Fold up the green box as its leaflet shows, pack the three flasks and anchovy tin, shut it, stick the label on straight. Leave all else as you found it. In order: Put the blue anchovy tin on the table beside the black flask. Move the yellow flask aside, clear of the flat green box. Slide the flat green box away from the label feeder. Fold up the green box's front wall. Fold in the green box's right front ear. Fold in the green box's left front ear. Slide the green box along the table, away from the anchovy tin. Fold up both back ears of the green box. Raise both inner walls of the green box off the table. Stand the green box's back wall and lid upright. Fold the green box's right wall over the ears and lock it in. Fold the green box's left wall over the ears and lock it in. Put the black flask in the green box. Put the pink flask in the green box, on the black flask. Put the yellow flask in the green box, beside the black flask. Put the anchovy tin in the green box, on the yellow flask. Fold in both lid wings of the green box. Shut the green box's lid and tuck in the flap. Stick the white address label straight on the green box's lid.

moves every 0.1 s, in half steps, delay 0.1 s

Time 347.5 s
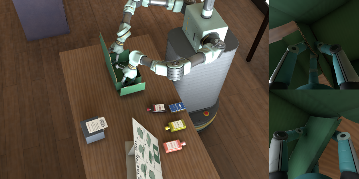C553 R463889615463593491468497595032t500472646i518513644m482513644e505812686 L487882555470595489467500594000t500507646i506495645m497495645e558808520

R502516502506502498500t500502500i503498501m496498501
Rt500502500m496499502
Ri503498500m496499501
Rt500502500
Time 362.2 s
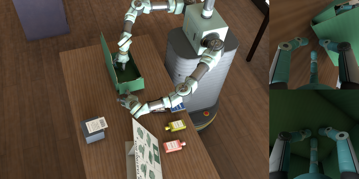C553 R479893597486599495467501595019t500483643i518510646m487507642e506814665 L491885531472553580483415550031t500522646i521488647m479488646e573839506

L491458535485500517500t500503501e524472478
L493458538482500525500
L495460540484500529500
L495466544486500533500t500503501
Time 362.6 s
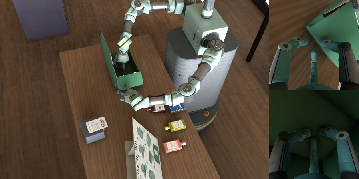C553 R478893597486599494467501595019t500483643i518510646m487507642e506814666 L489879536467556576491418557032t500523646i521488647m479488646e577836502

L492472548487500533500
L490478549488500531500
L488484551490500525500
L488488549492500521500
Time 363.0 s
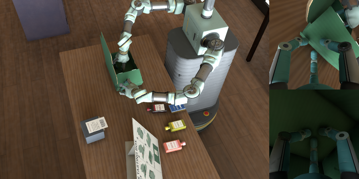C553 R478893597486599495467501595019t500483643i519510646m487507642e506814666 L487875543457555572505422563033t500525647i521488647m479488646e583835499

L488494547495500516500
L491498541t500499499
hold
L497500516500500502500
